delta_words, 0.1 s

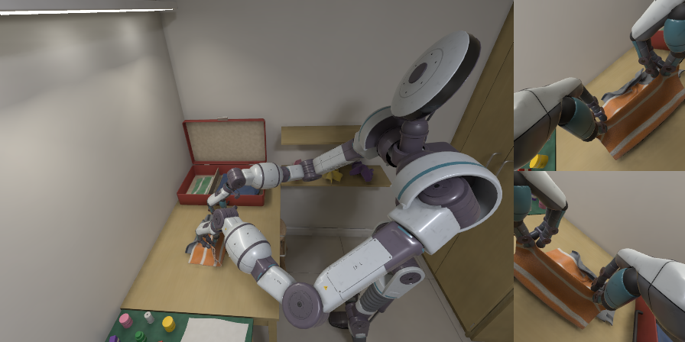R -263 925 956, -3 100 0, -99 -3 -10, 0, tips 22 47 153, 35 64 155, 5 62 153. L -277 923 763, -2 100 1, 96 2 -27, 0, tips 24 -44 154, 32 -64 155, 6 -61 152. Base. Camera 1056, -3 56 83, 100 6 0

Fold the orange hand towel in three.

R left 9 up 1 away 1 tipleft 1 open 1t502528488i494482492m501492496 L left 9 down 1 away 1 tipleft 1t501471488i496518492m500505497 B500500500
